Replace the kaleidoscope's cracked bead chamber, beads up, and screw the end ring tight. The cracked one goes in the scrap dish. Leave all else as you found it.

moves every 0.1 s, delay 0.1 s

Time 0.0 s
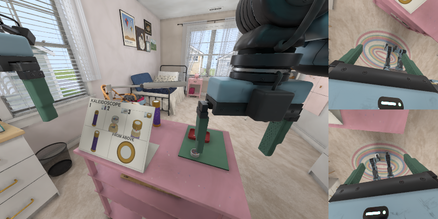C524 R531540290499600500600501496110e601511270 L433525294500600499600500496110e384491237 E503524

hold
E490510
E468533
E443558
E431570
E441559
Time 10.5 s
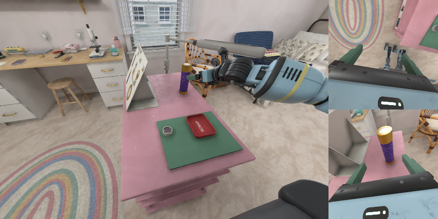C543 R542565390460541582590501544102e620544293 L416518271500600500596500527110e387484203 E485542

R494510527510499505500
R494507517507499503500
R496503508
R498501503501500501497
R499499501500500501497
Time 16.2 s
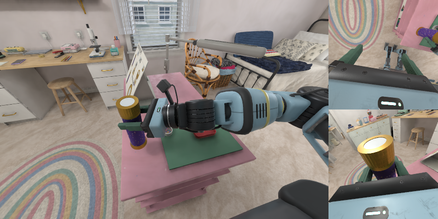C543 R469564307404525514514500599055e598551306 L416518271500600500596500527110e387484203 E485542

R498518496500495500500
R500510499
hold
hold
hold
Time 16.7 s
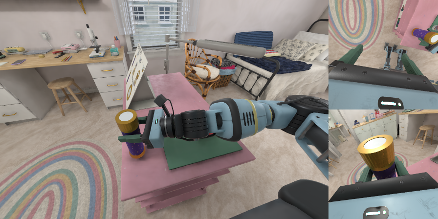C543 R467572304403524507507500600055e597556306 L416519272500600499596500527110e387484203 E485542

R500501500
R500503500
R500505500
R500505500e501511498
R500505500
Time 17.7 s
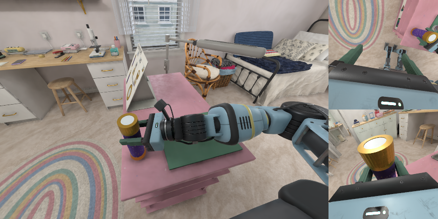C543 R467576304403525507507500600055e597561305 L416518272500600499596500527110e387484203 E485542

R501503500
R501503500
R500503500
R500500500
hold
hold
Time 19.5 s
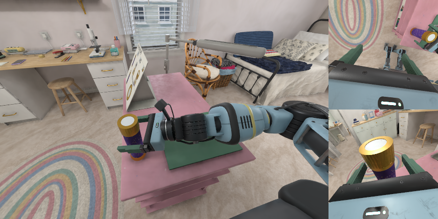C543 R468575304404527507507500600100e597560305 L416519272501600501597499526110e386484203 E485542

R511471499498500485500e501438503 L509518503510507496500
R512468499497502483500 L510521504511508496500
R510474500488510480500 L512525506513510495500
R507483501478521478500 L514529507514512495500
R504487501473528477500e470456500 L514530507515512494500
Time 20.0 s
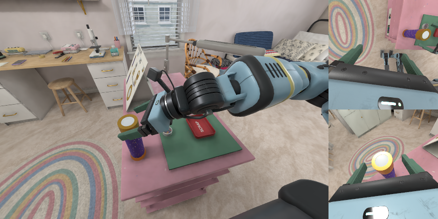C543 R474562304418556510519510598100e597530306 L422531275509597520599489509110e379491199 E485542

R504487501472529477500e466457498 L515530507516512494500
R504486500473529477500 L516530506516512494500
R503485498473529478500 L517529506516513494500
R502488498477528481500e464485500 L517529506516513494500
R500490499482527485500e470493501 L517529507516512494500
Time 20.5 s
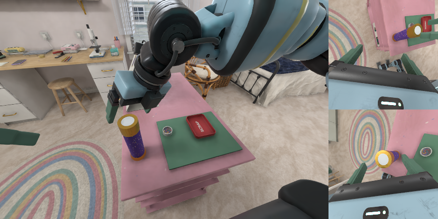C543 R476554304455589508574532560100e579510305 L430547278526586544596480482110e370506194 E485542

R500494500488526489500e476497501 L518528508516512494500
R500496501493525492500e481495499 L519527508516512494500
R500498501495524494500e484497499 L519526509516512494500
R499498501496522494500e484502501 L519525510516513494500
R499498501496521494500 L520525510516513494500
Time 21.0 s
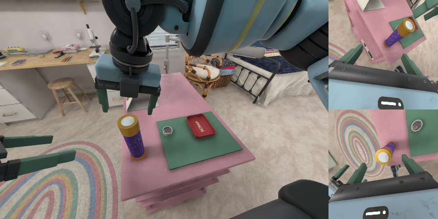C542 R476551304473596507595525517100e567507304 L440560282544569558588480457110e364521193 E485542

R498499500496520495500 L520525511516512494500
R498499500496519495500 L520524511516511494500
R499499500496518495500 L520522511515511495500
R499499500497516496500e489499499 L518520510513511495500
R498500500497515496500e489506502 L516517509511510496500
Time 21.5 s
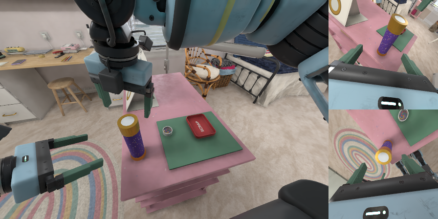C543 R475550304487599506596514476100e559505303 L452573289566543562572488432110e363528201 E485542

R498501500497515496500 L515516509511508496500
R498501500496518495500 L514515509510507496500
R498500499496521495500 L513513508509507497500
R498500499496519495500 L510509506507506498500
R499501500497514496500 L507506504505504498500
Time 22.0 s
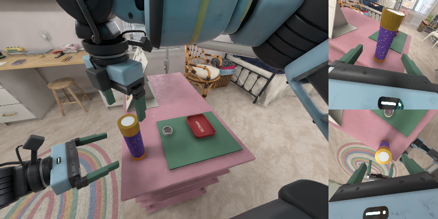C543 R474550304497600502583503445100e552505302 L460581293577527558560498420110e363542211 E485542

R499500500499507498500 L503504502
R500500500 L501502501
hold
R500500500500500500500
R500501500500501500497 L500500501501500500496
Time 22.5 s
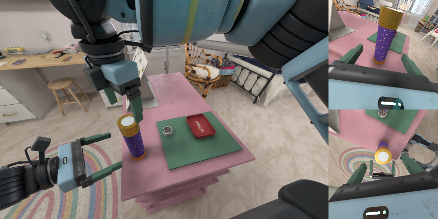C543 R474550304500600500578500437100e550505302 L461582294579524557558500419110e363546213 E485542

R500504500500504500500 L504500504
R499508499500508500494 L510501507500500500489
R499514499500512500500 L517504512
R499518499500516500489 L522505515500500500485
R499519500500517500500 L524506516e511520526
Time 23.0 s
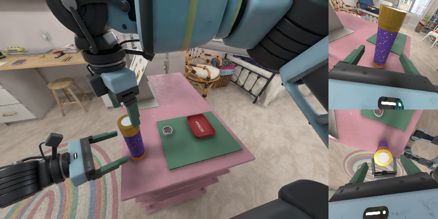C543 R473555303501600500568500427084e550506302 L466583298579524557558500419092e365551218 E485542

R499519500500517501493 L523506516500500500490e512510528
R500518500500516501500 L521506514e512506526
R501515500500514500500 L517505512500500500497e511505521
R500511500500511500500 L512505509e508503515
R499508499500507500500 L509503506e506502511
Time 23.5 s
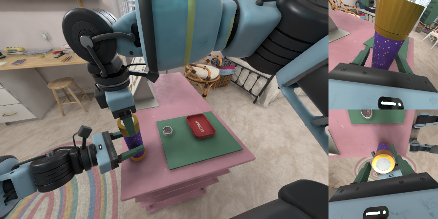C543 R473564303500600500544500410073e550508303 L477586306579524557558500419072e371557231 E485542

R500505499500504500500 Le503501505
R500501500500501500497 L501500501
L500500500
R500500500 L500501500500500501460
L500500500500500501460
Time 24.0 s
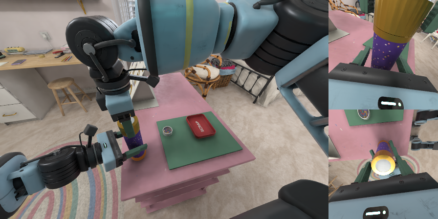C543 R473565303500600500539500408070e550508303 L479586307579524557558500419072e372558234 E485542

L500500500500500500460
L500500500500500500460
L500500500500500500490
L500500500500500500490
L500500500500500500490
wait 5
R499500501500500500460
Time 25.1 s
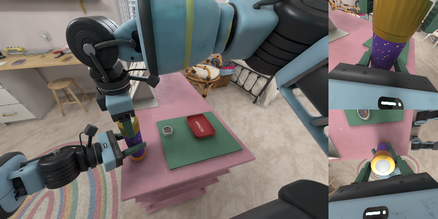C543 R473566303500600500539500408070e550509303 L479586307579524557558500419055e372557234 E485542

R499500501500500500460
R500500500500500500460
R500500500500500500490
R500500500500497500490
R500500500500479500490
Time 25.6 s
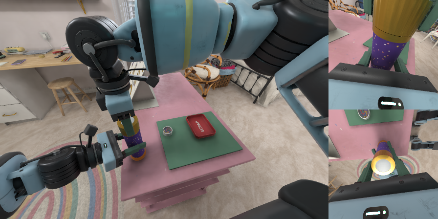C543 R473565303500600500540500408058e550509303 L479586307579524557558500419055e372557234 E485542

R500500500500460500500e500506503
R500500500500451500500
R500500500500450500500
R500499500500450499500
R500499500500450499500
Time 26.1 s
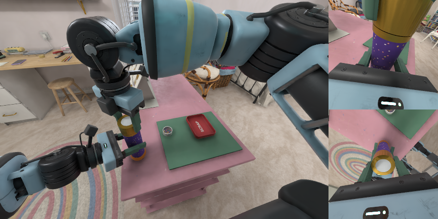C543 R473566303500600500592500461058e550513305 L479587307579524557558500419055e372558234 E485542

R500499500499450500500e499509503
R500499500499450500500
R500499500500450499500
R499499500500450499500e499507502
R499499500500450499500
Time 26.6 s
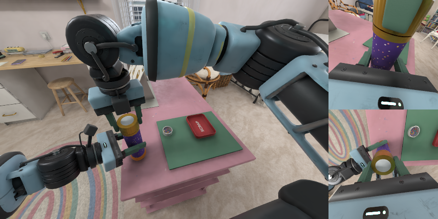C543 R473565303500600500586500551058e549518307 L479586307579524557558500419055e372557234 E485542

R500499500500450500500
R500500500499450500500
R500499500499454500500e500504501
R500499500500471499500
R500499500500493500512
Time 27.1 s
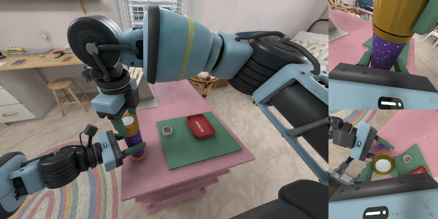C543 R473565303500600500516500599058e549522308 L479587307579524557558500419055e372557234 E485542

R500500500500521500500
R500500500500542500500
R500500500500551500500
R500500500500553500500e502489497
R500500500500554500500
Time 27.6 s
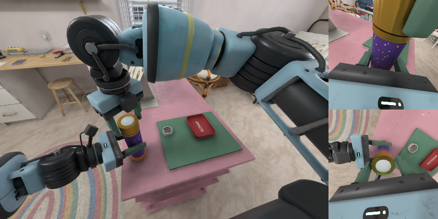C543 R473565303500600500567500574070e549521308 L479587307579524557558500419055e372557234 E485542

R500500500500553500500
R500500500500553500500
R500500500500553500500e501489496
R500500500500553500500
R500500500500553500500
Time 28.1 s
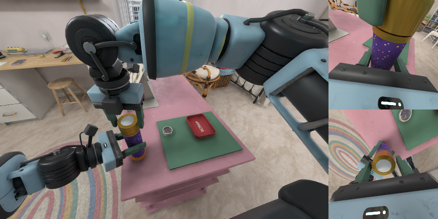C543 R473565303500600500599500483070e549515306 L479586307579524557558500419055e372557234 E485542

R500500500501553500500
R500500500501553500500e500488495
R500500500500553501500
R500500500500553501500e501486494
R501500500500553500500 L500500500
